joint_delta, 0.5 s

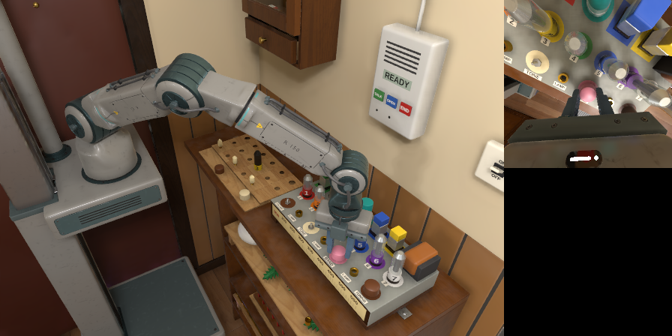R joints 63 60 19 64 -19 58 -79, 455 -525 91, 0 -1 -100, 60 -80 1, 31. Torso joints 582. Base. Camera 39 -954 776, 34 72 -61, 88 -46 -5

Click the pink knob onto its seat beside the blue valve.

R499506498500500498500469 T498 B500500500
